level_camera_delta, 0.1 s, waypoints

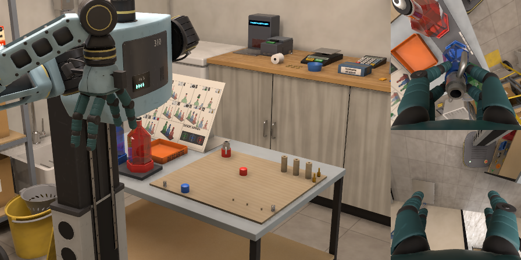R -177 354 1007, 0 100 0, 48 0 88, 112, tips 19 -66 131, 19 66 131, -19 66 131, -19 -66 131. L -323 611 1992, 1 100 -2, -93 0 -36, 10, tips 20 12 129, 19 -14 130, -19 -11 129, -19 12 129. Base. Camera 839, 0 33 94, 100 1 0

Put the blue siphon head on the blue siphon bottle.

R500500500500500500500i500500500m500500500r500500500 L500503501500500500490t497475485i504542466m504537473r504461469 B500500500
